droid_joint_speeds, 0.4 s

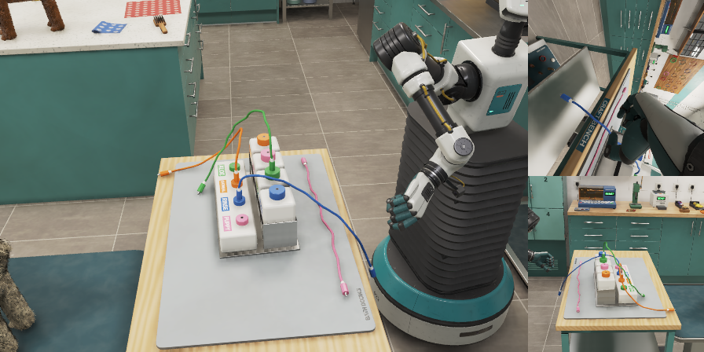R joints -14 133 111 -122 73 -128, 418 -532 907, -36 -75 -55, 92 -37 -9, 18, tips 17 24 106, 17 70 107, 6 43 74, -10 40 66, -21 39 59. Torso joints 186. Base. Camera 1335 -1065 1741, -80 19 -57, 25 97 -3

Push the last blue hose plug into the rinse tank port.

[-0.73, 0.27, -0.20, -0.12, -0.27, 0.65, 0.81, 0.000, 0.000, 0.000, 0.000, 0.000, 0.000, 0.000, 0.000, 0.000, 0.000, 0.000, 0.000, 0.000, 0.000, 0.000, 0.000, 0.000, 0.000, 0.000]
